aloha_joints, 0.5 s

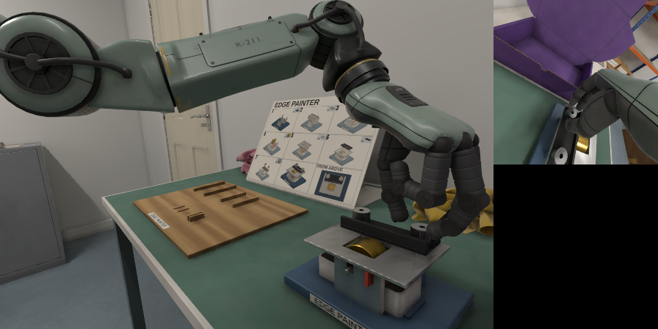R joints 31 58 44 -35 -90 70, 674 -483 109, 0 0 -100, -25 -97 0, 29, tips 20 32 149, 31 80 150, 8 80 150, -13 49 79. Torso joints 576. Camera 310 -566 251, 68 70 -20, 71 -70 -7
[0.536, 1.004, 0.777, -0.613, -1.574, 1.214, 0.25, 0.020, 0.032, 0.149, 0.031, 0.080, 0.150, 0.008, 0.080, 0.150, -0.013, 0.049, 0.079, 0.576]

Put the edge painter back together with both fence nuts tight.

[0.538, 0.883, 1.097, -0.503, -1.599, 0.867, 0.25, 0.020, 0.032, 0.149, 0.031, 0.081, 0.150, 0.009, 0.080, 0.150, -0.013, 0.049, 0.079, 0.576]
